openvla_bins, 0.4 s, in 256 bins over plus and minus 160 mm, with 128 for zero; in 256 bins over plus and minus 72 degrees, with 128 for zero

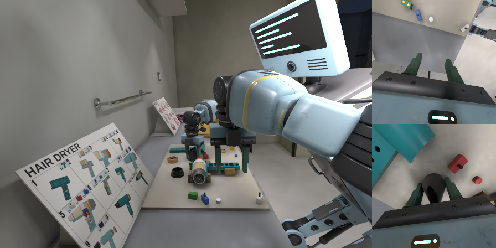R 37 174 978, 4 97 22, 83 9 -55, 53. L 124 118 507, 6 97 24, 100 -4 -9, 58. Base. Camera 424, -5 -97 -23

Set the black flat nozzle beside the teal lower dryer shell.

128 117 124 128 128 128 97 128 128 128 128 128 128 134 128 128 128
